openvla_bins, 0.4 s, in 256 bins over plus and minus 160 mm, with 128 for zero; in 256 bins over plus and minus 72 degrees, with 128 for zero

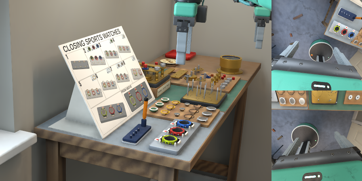R 420 -167 1546, -4 95 30, 21 -28 94, 110. L 113 -87 1059, -4 95 30, 21 -28 94, 110. Base. Camera 545, 4 -95 -30

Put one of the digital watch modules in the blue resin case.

126 129 127 128 128 128 255 125 130 128 128 128 128 255 185 160 129
